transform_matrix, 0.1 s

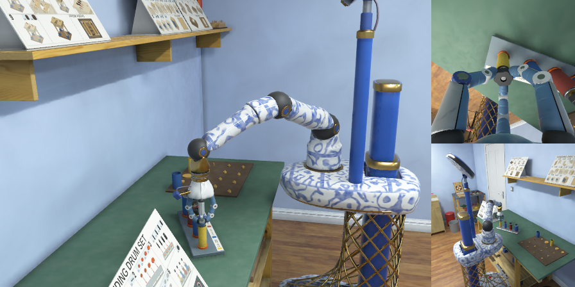R 446 471 117, 0 0 -100, 31 -95 0, 23, tips 0 -19 145, 18 9 146, -16 10 145. Base. Camera 43 1728 772, 26 -93 -28, -97 -26 -3
matrix: 0.951 0.309 -0.001 0.446 0.309 -0.951 -0.003 0.471 -0.002 0.002 -1.000 0.117; gripper: 0.023; thumb: 0.000 -0.019 0.145; index: 0.018 0.009 0.146; middle: -0.016 0.010 0.145
base: 0.000 0.000 0.000

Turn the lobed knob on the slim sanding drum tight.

matrix: 0.989 0.148 -0.001 0.447 0.148 -0.989 -0.003 0.471 -0.002 0.002 -1.000 0.118; gripper: 0.008; thumb: 0.000 0.004 0.132; index: -0.013 -0.007 0.124; middle: 0.012 -0.007 0.124
